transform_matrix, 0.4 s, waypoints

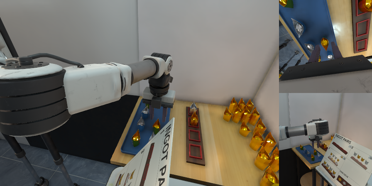R 713 176 828, 1 1 -100, 99 -12 1, 38. Base. Camera 754 -297 1233, -20 83 -53, 98 22 -2
matrix: 0.119 0.993 0.008 0.713 0.993 -0.119 0.014 0.176 0.014 0.006 -1.000 0.828; gripper: 0.038
base: 0.000 0.000 0.000

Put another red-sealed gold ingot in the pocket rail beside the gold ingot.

matrix: 0.119 0.993 0.002 0.710 0.993 -0.119 0.007 0.174 0.007 0.002 -1.000 0.782
